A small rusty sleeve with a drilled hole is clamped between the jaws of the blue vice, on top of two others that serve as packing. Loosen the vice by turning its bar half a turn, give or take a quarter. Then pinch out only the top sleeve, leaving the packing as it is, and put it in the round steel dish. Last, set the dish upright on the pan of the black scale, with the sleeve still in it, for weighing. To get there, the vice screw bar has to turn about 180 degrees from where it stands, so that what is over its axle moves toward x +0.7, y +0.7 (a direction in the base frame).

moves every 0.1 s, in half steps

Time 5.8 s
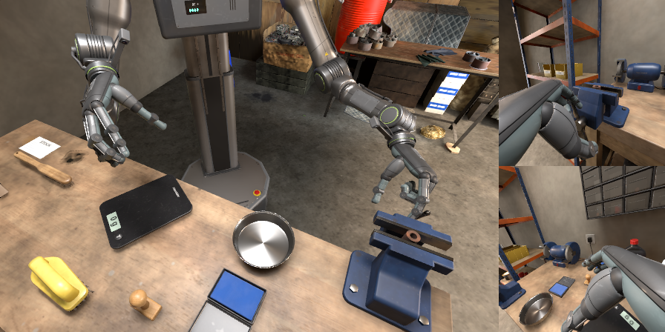C545 R443582353567567468474480405114t518487647i525624648m505625649r485625645l467623622e372615435 L591626340461573444455537581052t518493648i519398650m507448589r488452579l475454571e575604473

L553532479507494504500
L548544481509494505500i498495499
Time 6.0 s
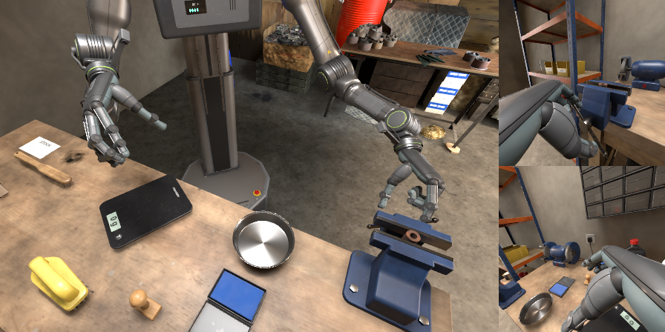C545 R443582352567567468474480405114t518487647i525624648m505625649r485625645l467623622e372615435 L594628338461574445454536581053t518493648i519397649m507448589r488452579l475454571e577601469

L537556488509494505500
L525568493511492504500i497493500
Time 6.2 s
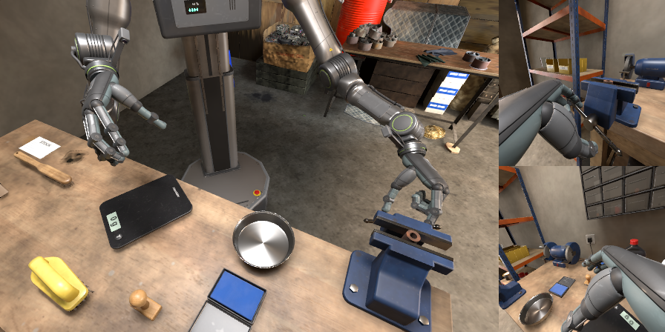C545 R443581353567566468474480405114t518487647i525624648m505625649r485625645l467623622e372615435 L597631337460574445453534581052t518493648i520398649m507448589r488452579l475454571e578598466

L513578498511492505500i496494500
L501570504511492505500i496500500
